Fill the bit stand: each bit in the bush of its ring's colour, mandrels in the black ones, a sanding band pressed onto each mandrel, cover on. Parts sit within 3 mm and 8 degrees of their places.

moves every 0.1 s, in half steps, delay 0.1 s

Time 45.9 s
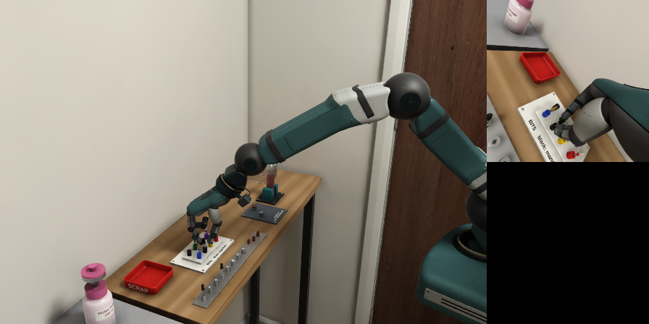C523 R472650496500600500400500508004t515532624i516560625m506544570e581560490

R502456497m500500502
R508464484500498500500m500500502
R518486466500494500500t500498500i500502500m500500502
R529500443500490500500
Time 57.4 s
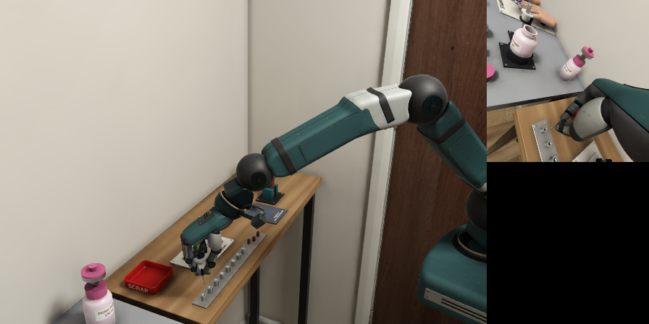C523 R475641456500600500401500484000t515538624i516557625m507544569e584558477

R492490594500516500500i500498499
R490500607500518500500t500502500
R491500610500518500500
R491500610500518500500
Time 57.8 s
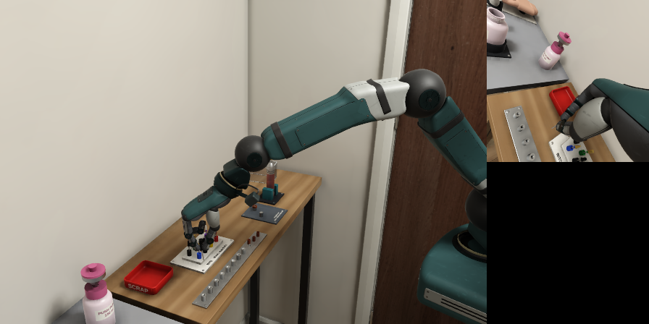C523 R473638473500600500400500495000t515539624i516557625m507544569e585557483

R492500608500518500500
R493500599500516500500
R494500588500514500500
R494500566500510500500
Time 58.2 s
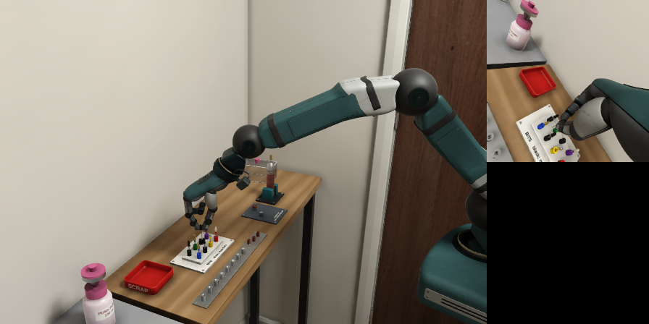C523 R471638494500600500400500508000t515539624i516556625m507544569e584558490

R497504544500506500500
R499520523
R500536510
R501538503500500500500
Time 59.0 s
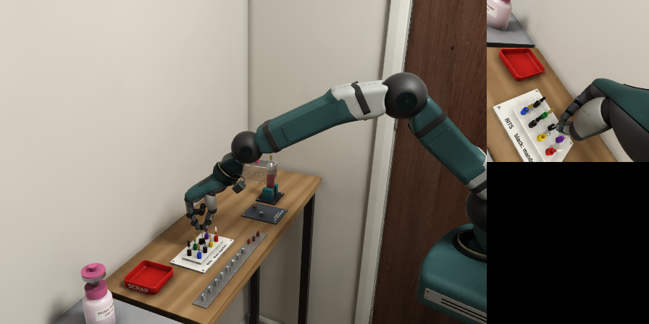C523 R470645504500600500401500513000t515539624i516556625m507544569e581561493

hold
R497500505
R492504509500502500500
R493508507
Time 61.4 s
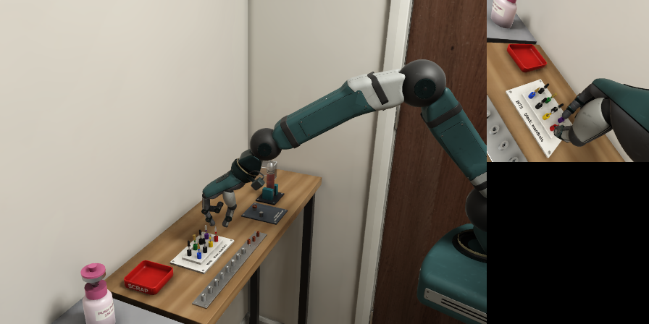C523 R483644506499600500401499515008t515531624i516563625m507544574e589554493

R582500505499504497500
R570502504
R549514502
R532530503500502500500
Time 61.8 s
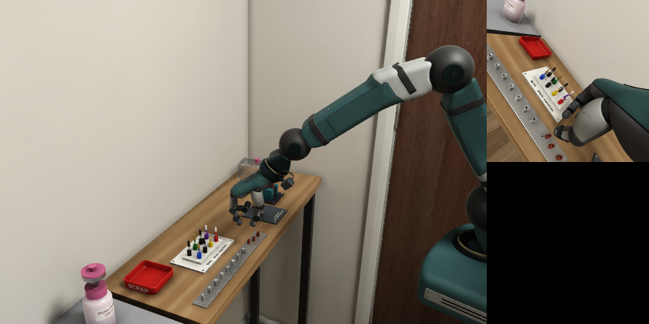C523 R499644506500600500402500517008t515530624i516563625m507544574e602547492

R515538503
R506538502
R502530501
R500522500
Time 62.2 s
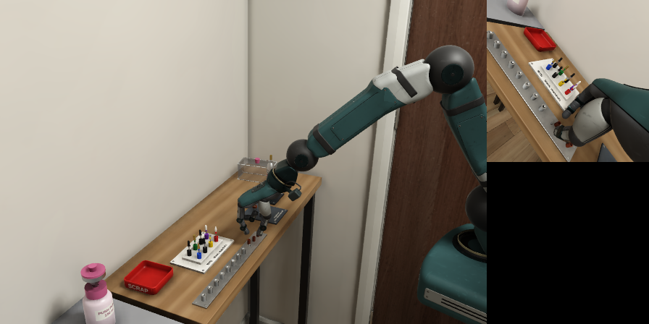C523 R502652507500600500402500518008t515530624i516563625m507544574e602547492

R500510500
R500504500
hold
hold
R490504508
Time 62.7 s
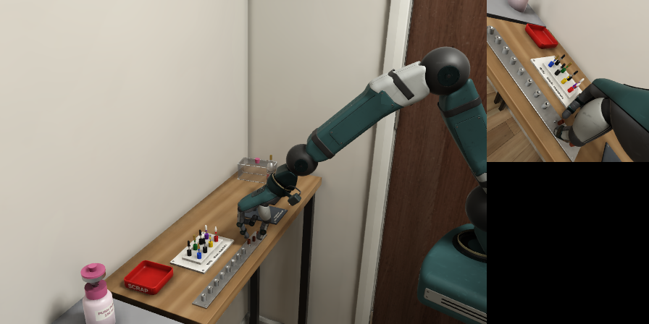C523 R502654507500600500402500518008t515530624i516563625m507544574e600547493

R483508515500502500500
R484514513
R493516507t500501500
R499514502500500500500t500505499i500496499m500499499
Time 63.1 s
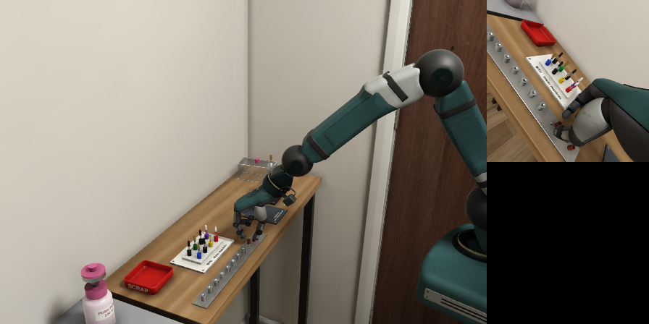C523 R500655509500600500402500519008t515530624i516563625m507544574e597549493

R500512500t500501500i499500500m500499500
R500506500t500503499i500497499m500500499
Rt500504499i500497499m500500497
Rt500501500i500499500m499500500
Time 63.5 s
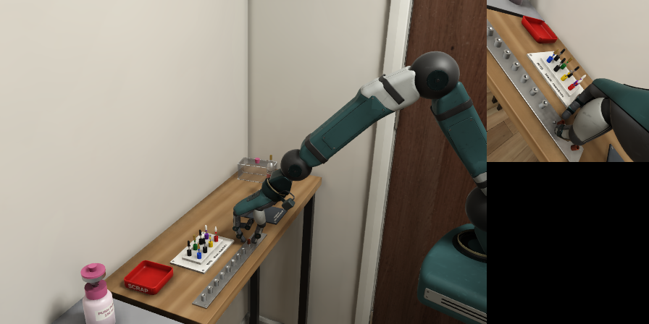C523 R499658509500600500402500519004t515533624i515561625m507543574e596550494

Rt500502500i500499500m500500499
Rt500501501i500499501m500500502
Rm500500502
Ri500498501
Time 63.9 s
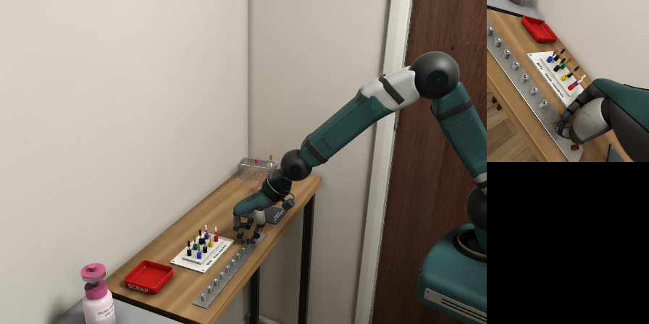C523 R499658509500600500402500519000t515536624i516559625m506544572e596550494

Rt500503499i500497499m499500500
Rt501506498i501495498m500500497
hold
Rt500505499m500500497
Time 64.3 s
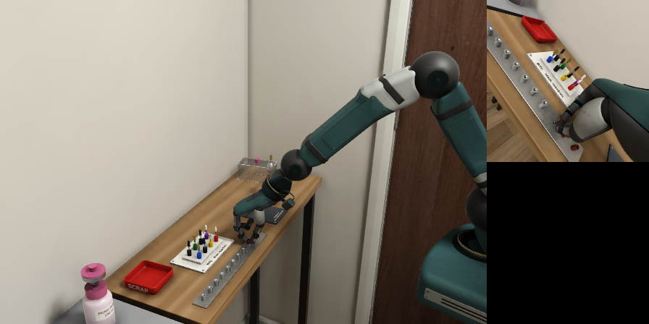C523 R499658509500600500402500519000t515537624i516557625m506544573e596550494

Rt500504499m500500497
Rm500500497
R500492500m500500497
R500480500
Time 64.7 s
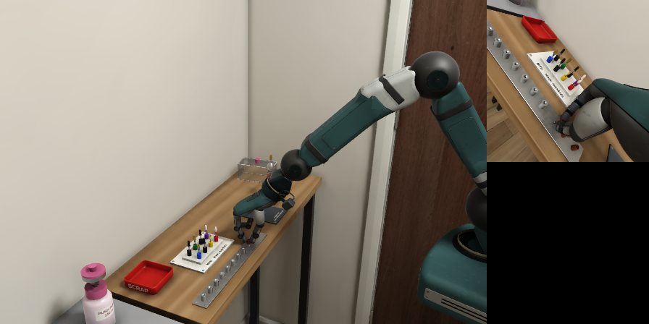C523 R499658509500600500402500519000t515538624i516557625m506544569e596550494

R500464500
R500448500m500500498
R493442500
R479448498
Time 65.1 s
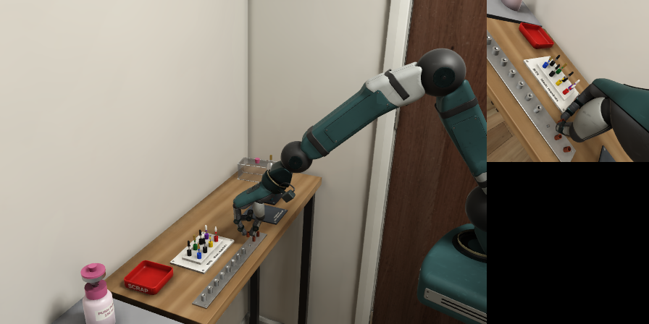C523 R499651509500600500402500519000t515538624i516557625m506544567e599548493

R458464498500498500500
R437484496500496500500
R424496494500496500500
R420502494500496500500
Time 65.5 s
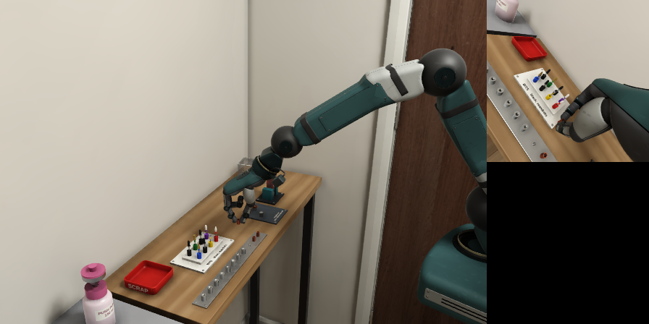C523 R491643508500600500402500518000t515538624i516557625m506544566e597549493

R424500494
R433500496500498500500
R447502496500498500500
R463506497501498503500
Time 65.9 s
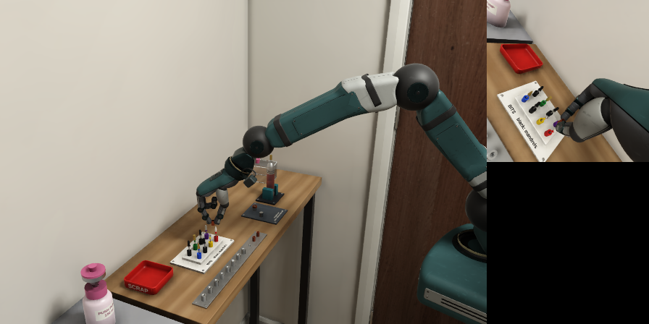C523 R476643507501600500401501516000t515538624i516557625m506544566e585557494

R479506498
R491504499
hold
hold
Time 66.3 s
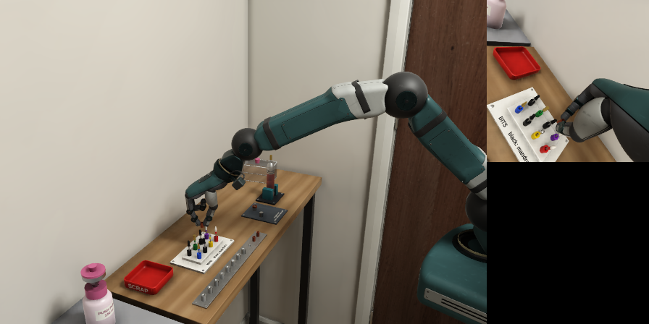C523 R470644507500600500401500515000t515538624i516557625m506544566e581560494

hold
R496500495
R493502493500498500500
R495506494
R497506498
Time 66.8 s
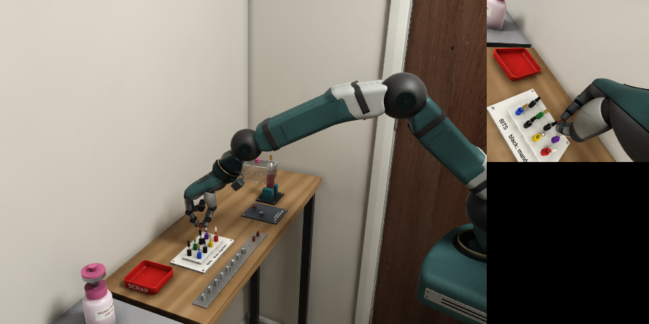C523 R469644506500600500401500514000t515538624i516557625m506544566e581561494

R500508500
R500510500
R501512498
R501510498i500498499
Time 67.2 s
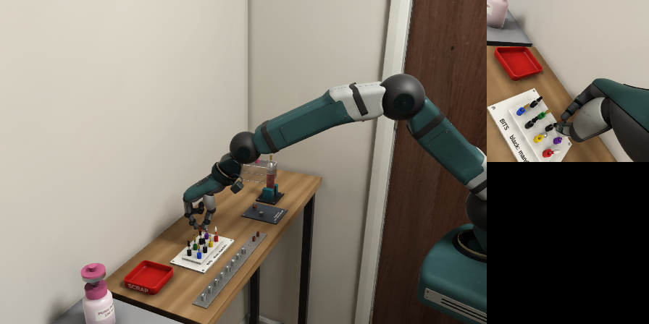C523 R469646506500600500401500514000t515538624i516557625m506544566e580562494

R503508499t500501500i500499500
R503506499t500499500i500501500
Rt500497500i500502500
R500502500
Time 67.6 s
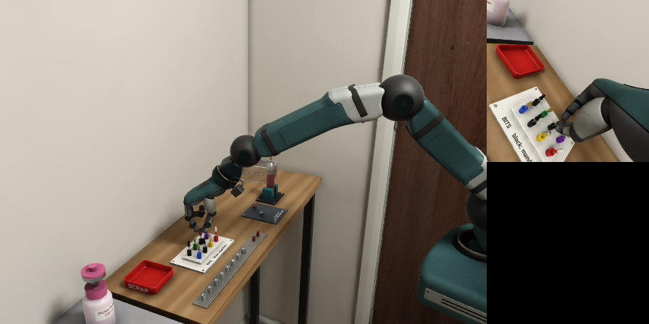C523 R469648505500600500401500514000t515537624i516558625m506544566e580562494

hold
R500500500t500498500m500500502
Rt500497500i499502500m500501504
R500496500
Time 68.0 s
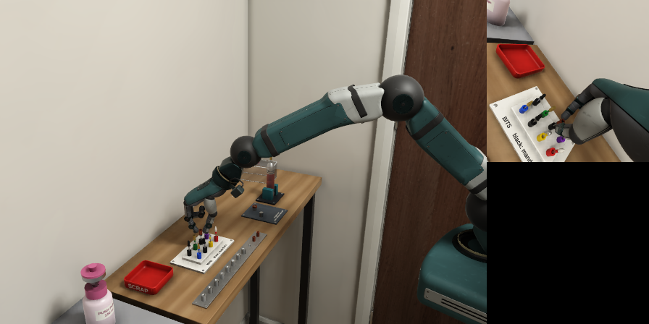C523 R469648505500600500401500514002t515535624i516559625m506544566e579562494

R500482500i499502501m500501504
R504468501m500500502
R519474504m500500502
R538490504500502500500t500498501i500501500m500500502
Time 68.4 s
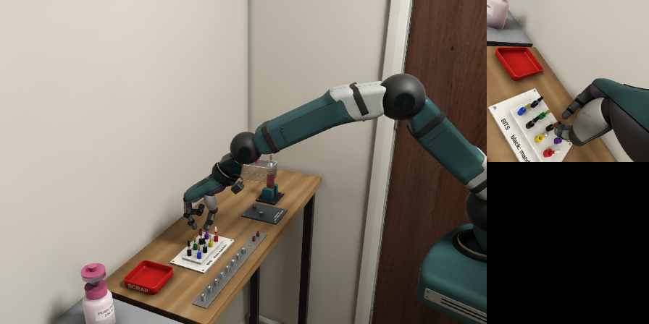C523 R470645505500600500401500514006t515532624i515562626m506545571e581561494

R565498508500504500500
R587498511
R598498513501504498500m500499501
R598500513499506497500
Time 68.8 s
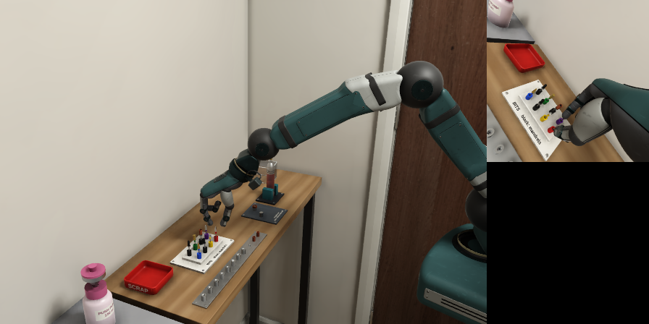C523 R482643507499600500401499516008t515530625i515563626m506545573e590553493

R589502512499506497500m500499501
R575502510498506499500
R555516508
R537530506501502498500
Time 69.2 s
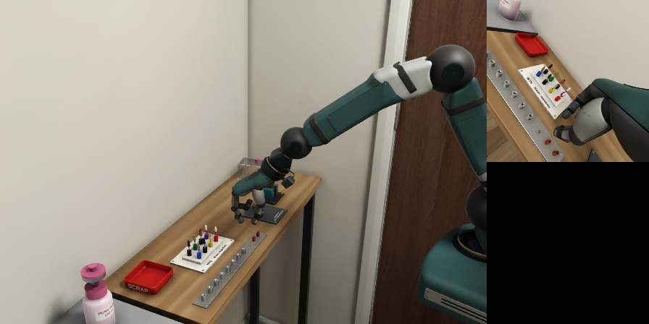C523 R500644509499600500402499520008t515530625i515563626m506544574e604546492

R519540504
R506538502
R499530502
R499520502
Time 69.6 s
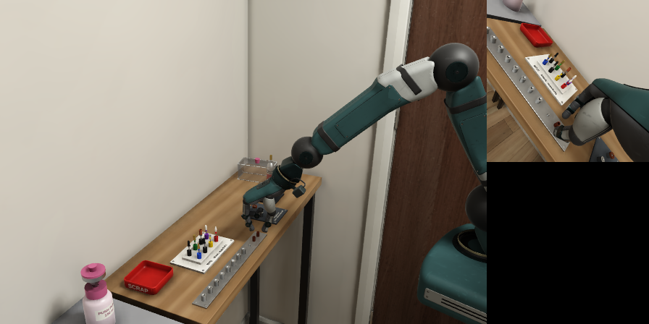C523 R505651510500600500402500520008t515530625i515563626m506543574e604546493

R500510500
hold
hold
hold
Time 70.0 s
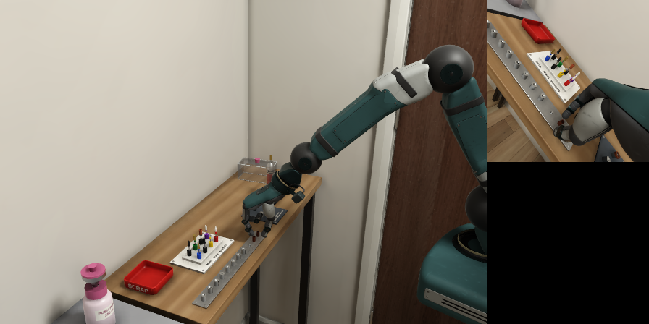C523 R505654510500600500402500520008t515530625i515563626m506543574e602547493

R493504507500502500500
R485510514
R487514513500502500500
R494516508t500502500i500499500
R499514504
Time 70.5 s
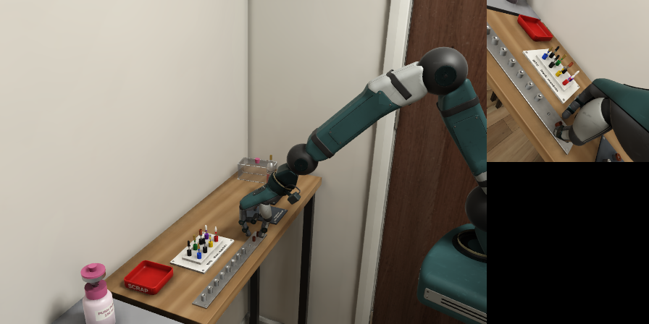C523 R503655512500600500402500522008t515530625i515563626m506543574e599548494

R499512502
hold
hold
hold
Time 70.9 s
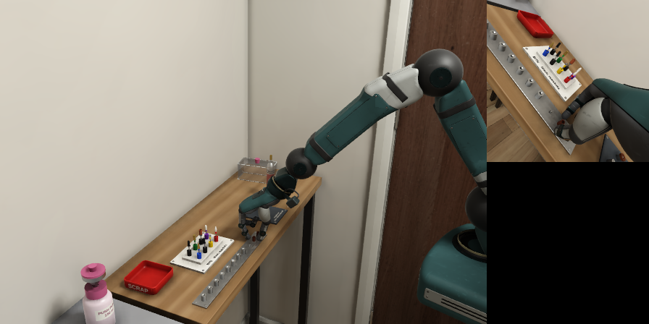C523 R503658512500600500402500522006t515532625i515562626m506543574e598549495

Rt500503499i500497499
Rt501506498i501494498m500500498
Rt500502499i500498499m499500500
Rt500504499i500496499m500500498
Rm500500497
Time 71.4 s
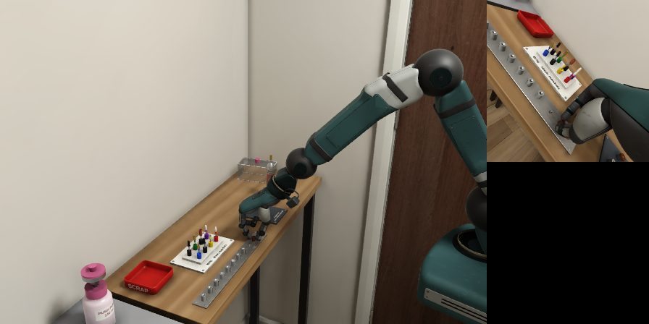C523 R503658512500600500402500522000t515536623i516558624m506543573e598549495

hold
Rm500500497
Rm500500497
Rm500500497
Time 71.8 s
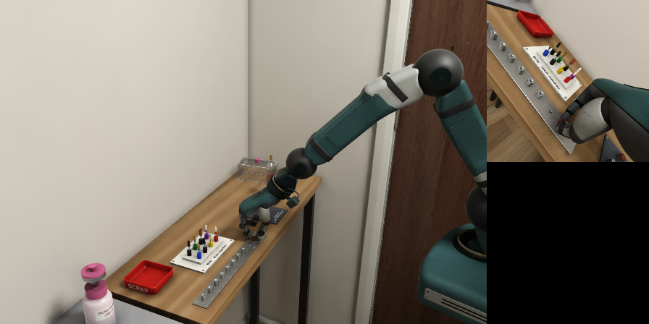C523 R503658512500600500402500522000t515537624i516557624m506544570e598549495

Rm500500497
R500494500
R500480500
R500464500
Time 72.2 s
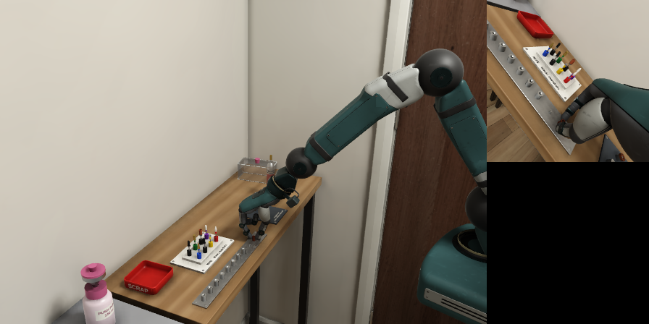C523 R503657512500600500402500522000t515537624i516557624m506544567e598549495

R500448500
R492442497
R478446490500498500500
R457464481500494500500
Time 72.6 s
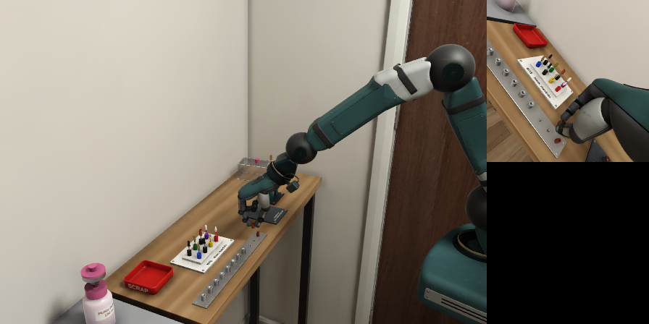C523 R502646512500600500402500522000t515537624i516557624m506544566e603546493

R435484471500492500500
R421496463500490500500
R416500460500490500500
R416500460500490500500
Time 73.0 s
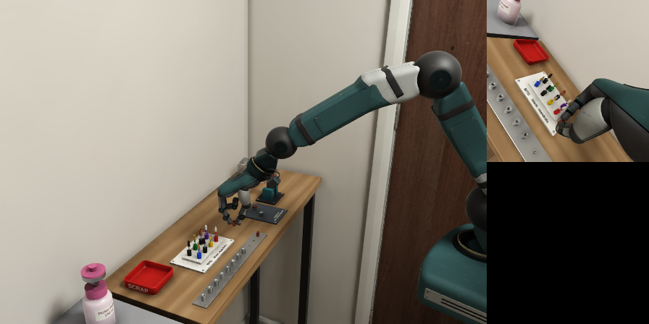C523 R488643506500600500401500515000t515537624i516557624m506544566e596549493

R418500461499492502500
R422500462499492502500t501503500
R432500466501492503500
R444502472t501503499
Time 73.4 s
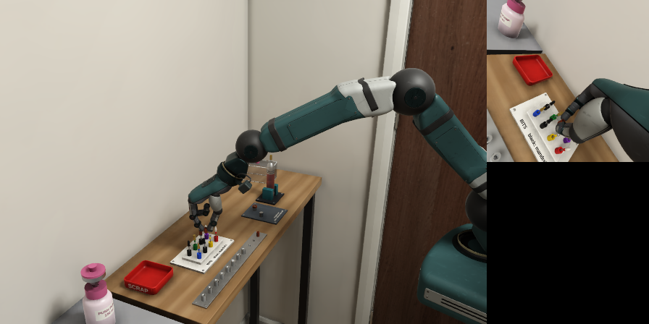C523 R471643498501600500400501509000t515537624i516557624m506544566e584558491

R462506481499496502500t501503499i500498500
R478506490
R492504494i500497499
hold
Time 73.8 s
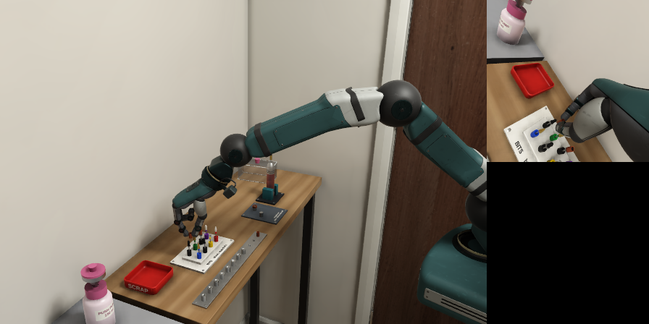C523 R464644494500600500400500507000t516537624i516557625m506544566e577564490

Rt500503499
hold
R498500499
R493500496
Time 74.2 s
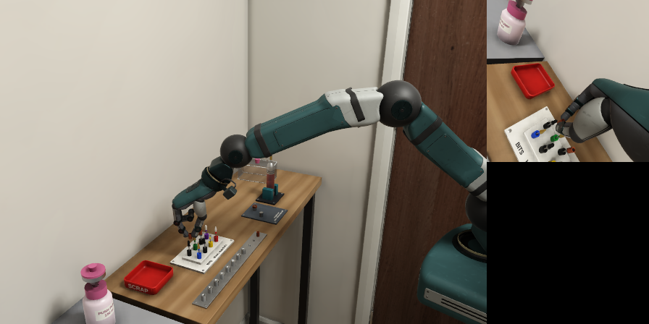C523 R464644494500600500400500507000t515537624i516557625m506544566e577564490

R493502493500498500500
R496504495
R500508500
R502510501
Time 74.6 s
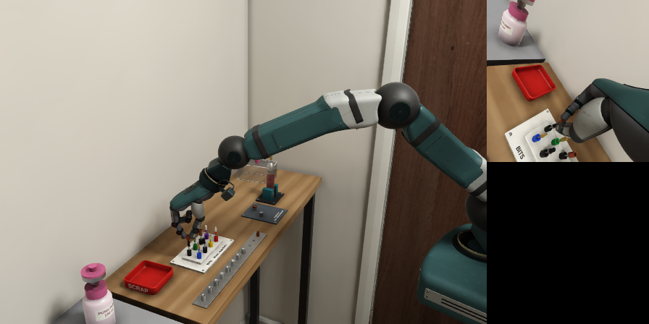C523 R463645493500600500400500506000t515537624i516557625m506544566e576565490

R500512500
R500510500
R500510500t500502500i500498500
R500508500t500501500i500499500
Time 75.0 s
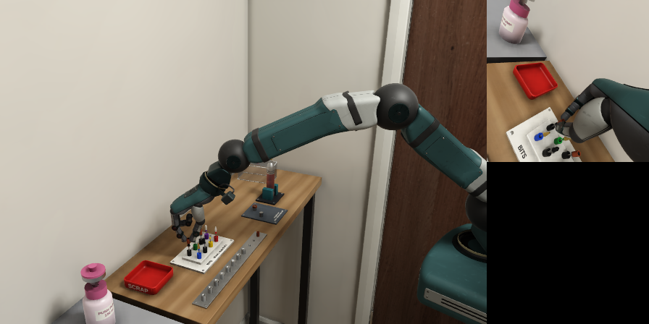C523 R463647493500600500400500506000t515537624i516557625m506544566e576566490

R501506498t500498500i500502500
hold
hold
hold
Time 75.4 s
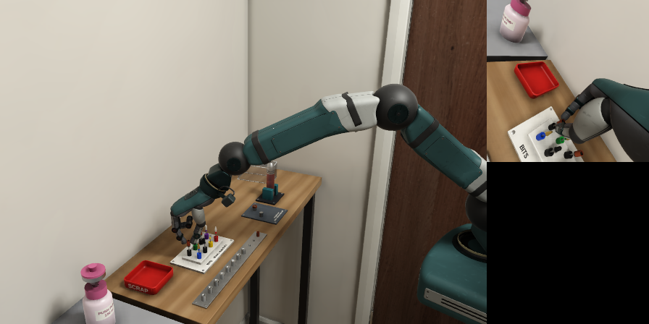C523 R463648493500600500400500506000t515536624i516558625m506544566e575566489

Rt500498500i499501500m500500502
Rt500497500i499502500m500501504
R500490500t500497501
R500472500i500502501m500501503
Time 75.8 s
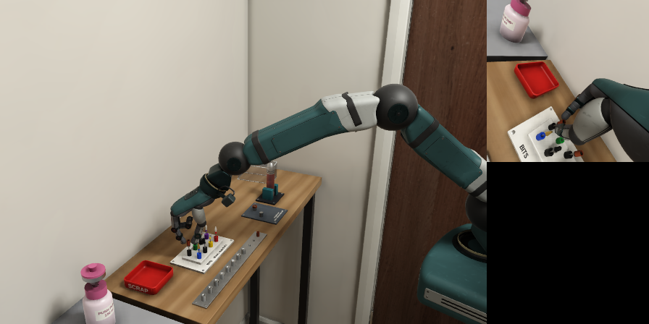C523 R463648493500600500400500506004t515534624i516560625m506544569e575566489

R508468506m500500502
R527482514500502500500m500500502
R551496525500506500500t500498500i500501500m500500502
R576500537500508500500
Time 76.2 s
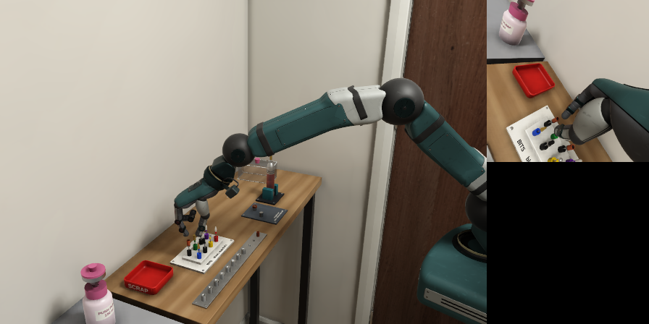C523 R467644495500600500400500507006t515532625i516562626m507544572e578563490

R589500546500510500500m500500501
R596500551501510498500m500499501
R596500548499512497500
R596500551499512497500m500499501
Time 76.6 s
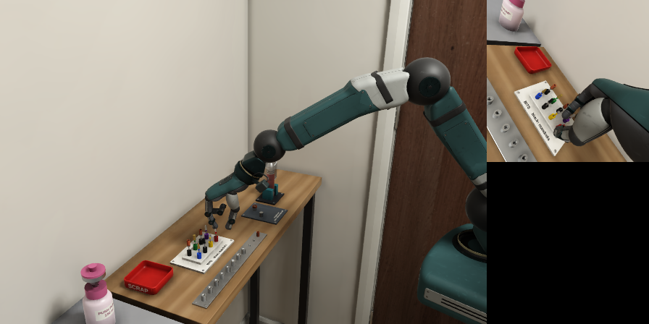C523 R485644504499600500401499514008t515530625i516563626m507544573e591553492

R590500549501512498500
R582500543501510498500
R566508535500510500500
R545522526500508500500
